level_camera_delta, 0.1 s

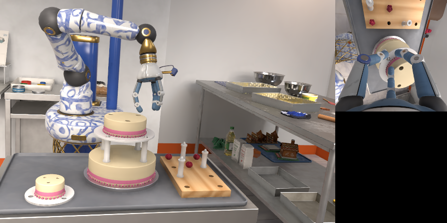R -28 247 1196, 19 95 -24, -27 -18 -95, 36, tips 0 -15 147, 16 9 149, -39 23 150. Base. Camera 480, 2 21 98, 100 -9 0

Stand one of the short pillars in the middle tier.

R519508520493483497496t500500500i499499499m502498499 B500500500
